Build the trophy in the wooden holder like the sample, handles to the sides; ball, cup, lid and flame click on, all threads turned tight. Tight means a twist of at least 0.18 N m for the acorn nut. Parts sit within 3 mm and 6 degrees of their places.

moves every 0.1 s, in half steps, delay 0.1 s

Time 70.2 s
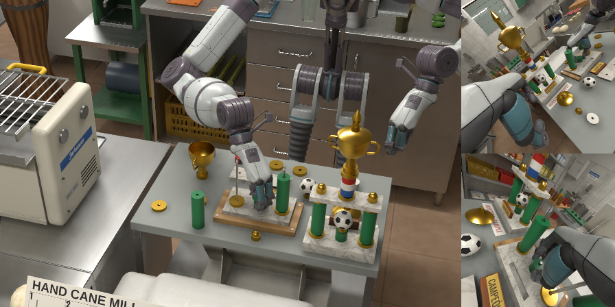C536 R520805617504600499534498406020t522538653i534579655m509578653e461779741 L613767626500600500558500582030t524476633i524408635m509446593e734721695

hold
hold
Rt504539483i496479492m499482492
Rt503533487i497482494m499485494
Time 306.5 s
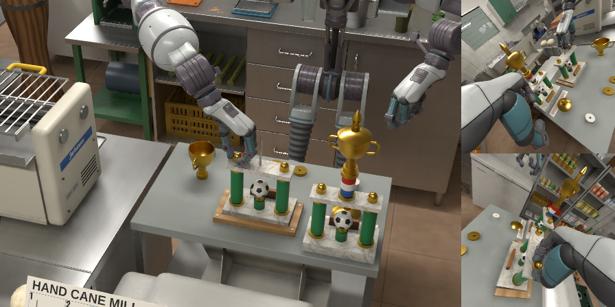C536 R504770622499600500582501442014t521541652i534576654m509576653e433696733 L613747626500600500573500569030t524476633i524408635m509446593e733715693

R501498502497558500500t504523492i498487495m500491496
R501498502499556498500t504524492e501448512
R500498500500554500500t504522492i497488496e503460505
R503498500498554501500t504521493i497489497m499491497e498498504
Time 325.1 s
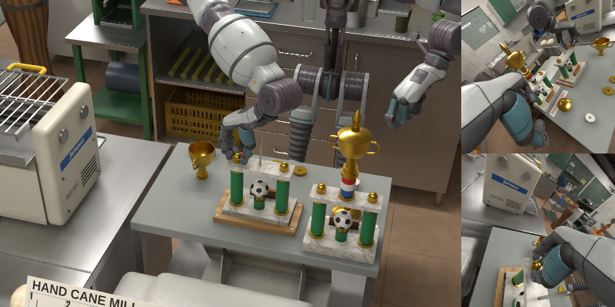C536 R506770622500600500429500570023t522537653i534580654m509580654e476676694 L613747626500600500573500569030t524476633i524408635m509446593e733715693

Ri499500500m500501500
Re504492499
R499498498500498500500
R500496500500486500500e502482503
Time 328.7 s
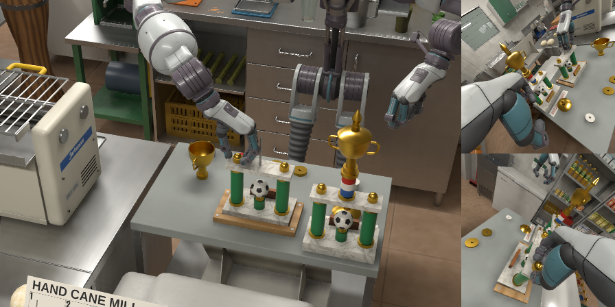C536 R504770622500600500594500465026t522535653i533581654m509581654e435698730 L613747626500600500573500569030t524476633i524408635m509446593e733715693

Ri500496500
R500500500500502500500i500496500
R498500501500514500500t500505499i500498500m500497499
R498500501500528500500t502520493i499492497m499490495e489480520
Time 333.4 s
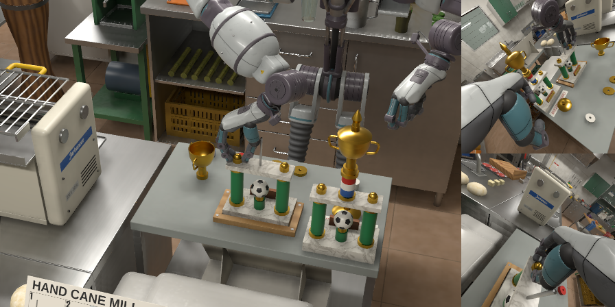C536 R505770621500600501402500521021t522538652i533579654m508578654e471672698 L613747626500600500573500569030t524476633i524408635m509446593e733715693

R502498506498384501500
R501496504497384500500e423478579
R498502501499384498500
R498500501499386498500e417498591
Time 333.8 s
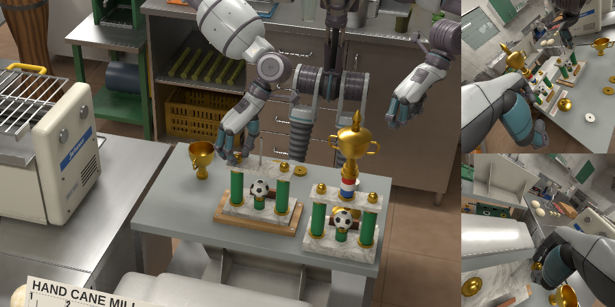C536 R506770622499600501420500440021t521538652i534579654m508578654e457665712 L614747626500600500573500569030t524476633i524408635m509446593e733715693

R497500502499394498500
R498498501499402498500e440506574
R498500501499416496500
R499498498499436496500e477496536
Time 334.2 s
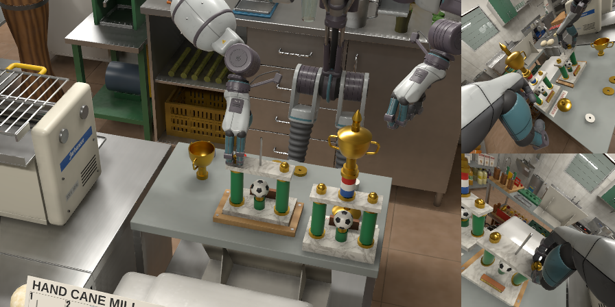C536 R505770622498600501484500401021t521538652i534579654m508579654e443666728 L613747626500600500573500569030t524476633i524408635m509446593e733715693

R499500498500448497500e496480518
R500498497500452497500
R500500500500454497500
R497500500499454498500
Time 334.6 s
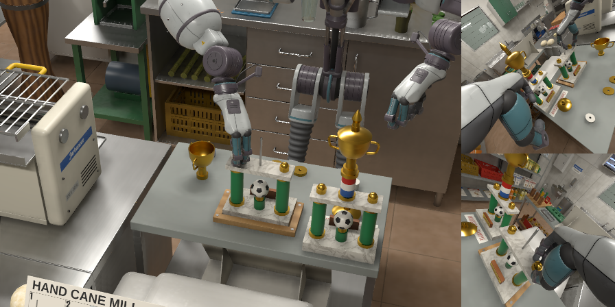C536 R505770622499600501524501403021t521538652i533579654m508579654e441663732 L613747626500600500573500569030t524476633i524408635m509446593e733716693

R499498498499454498500e473552514
R499498498499456498500t500500501e463588514
R497502500502456499500e463600514
R496504501502456499500e473600507
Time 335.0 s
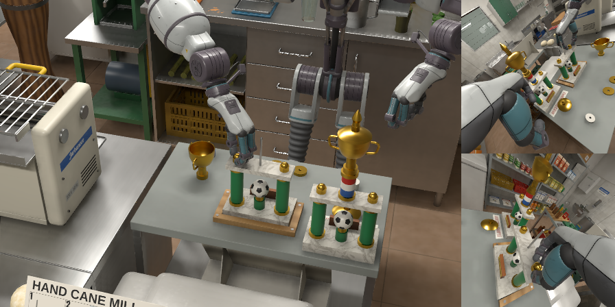C536 R505770622499600499554500416021t521537652i533579654m508579654e436673735 L613747626500600500573500569030t524476633i524408635m509446593e733715693

R497500500500452500500t500501500e484586499
R499500498500444500500
R500504500503436500500t500500499
R499502498502436499500
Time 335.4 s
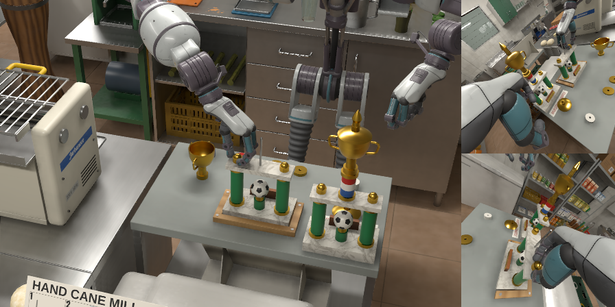C536 R505770622499600500582500443021t521538653i533579654m508579654e433691735 L613747626501600500573500569030t524476633i524408635m509446593e733716693

R499502498500458500500
R500504500500484500500
hold
hold
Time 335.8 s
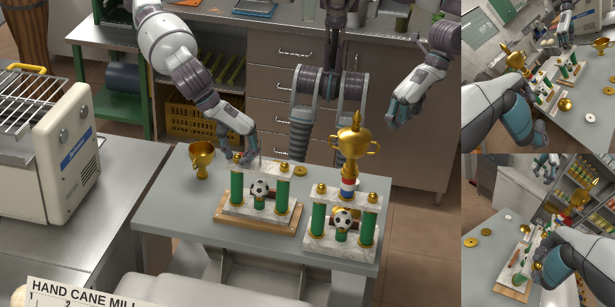C536 R505770622500600499594500465021t521538652i534579654m508579654e435698730 L613747626500600500573500569030t524476633i524408635m509446593e733716693

hold
hold
Rt500499501i500498500m501498500
R499502498t500501501i500501500m501497500
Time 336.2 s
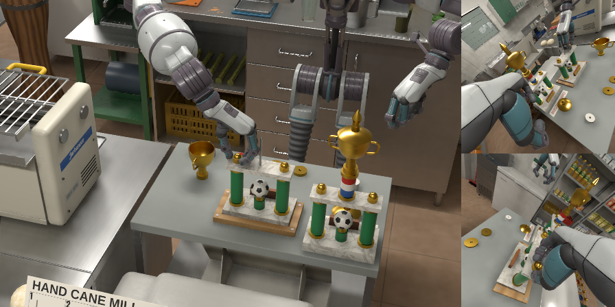C536 R505770622500600500594500465021t521538652i534579654m508579654e435698730 L613747626500600500573500569030t524476633i524408635m509446593e733716693

Re503492498
R500502500501502502500t500503500m500501500
R500500500500514500500t501513497i499493499m499494498
R500502503500528500500t503524492i498487497m499488495
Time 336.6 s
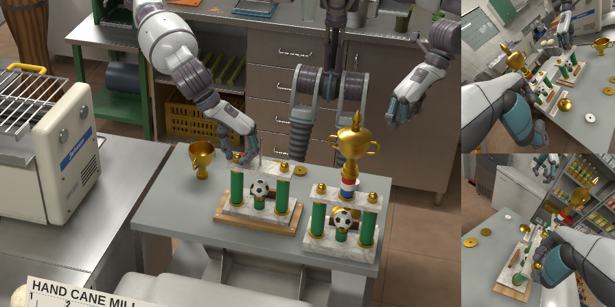C536 R505770622499600500593501463020t521539653i534580654m509578654e435696729 L613747626500600500573500569030t524476633i524408635m509446593e733715693

R500500503500542500500t503520493i499490497m499490496
R501500502500552500500t503520493i499489497m499490496e487460526
R501500502498558501500t503516494i499491497m500492496
R501500502498560501500t503520493i498490497m500491496
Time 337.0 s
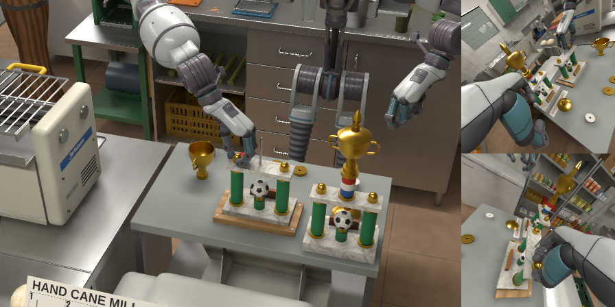C536 R504771622500600501576501435015t521541652i534577654m508575654e433692734 L613747626500600500573500569030t524476633i524408635m509446593e733715693

R501500502497556500500t503522492i498489496m500489495e504442512
R501500502497552500500t503523491
R503500500500552500500t503523492e501484504
R503500500501552502500e492526503
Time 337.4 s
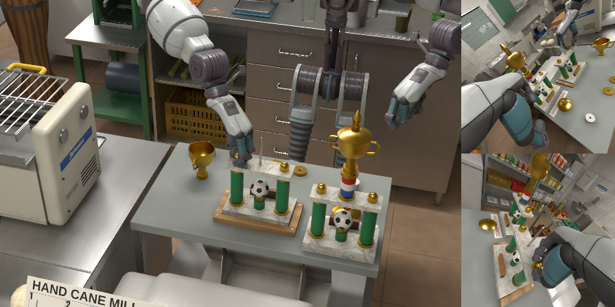C536 R505771622500600500544500410015t521541652i534577654m509576653e433680737 L613747626500600500573500569030t524476633i524408635m509446593e733715693

R503500500500558503500e488554501
R503500500498566501500e495560493
R500498500498574501500
R502498499498582501500t504522493
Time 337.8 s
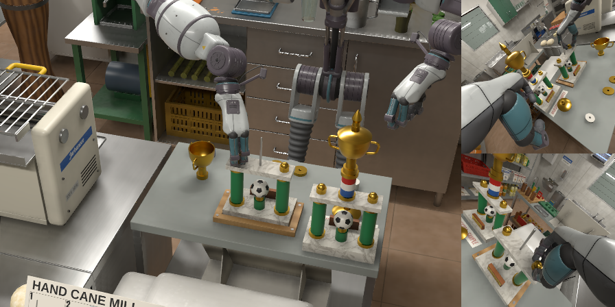C536 R505771622500600501500501400015t521541652i534577654m509576653e432689737 L613747626500600500573500569030t524476633i524408635m509446593e733716693

R503498498500592503500t503521493m499490496e537500437
R503498498500600503500
R503498498500608503500t504520493i497490497e566498409
R502498499500614503500
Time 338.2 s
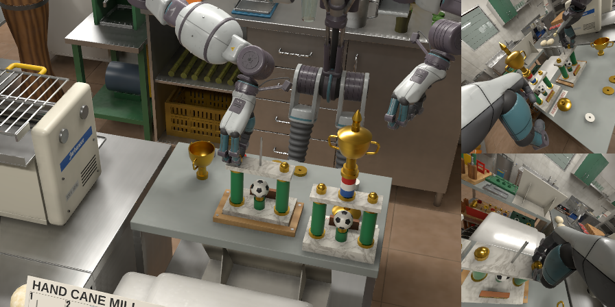C536 R505771622501600500436501423015t520541652i534577654m509576654e439691725 L613747626501600500573500569030t524476633i524408635m509446593e733716693

R500498497502616503500e582508408
R503498498502616503500m499491496e593472410
R503498498502616503500e606424418
R500498497502616503500e610412430
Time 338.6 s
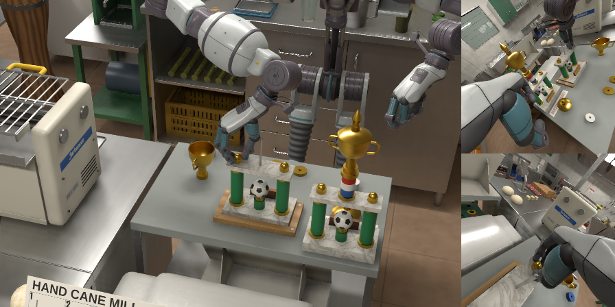C536 R506771622501600499400501497014t518541652i533577654m508574653e455690707 L613747626501600500573500569030t524476633i524408635m509446593e733716693

R499498498503616500500e594440443
R499496498503604500500t510519494m500493497e562486459
R500496500503560500500t510516495i498492497m500493497
Rt510518494i498491497m500491496
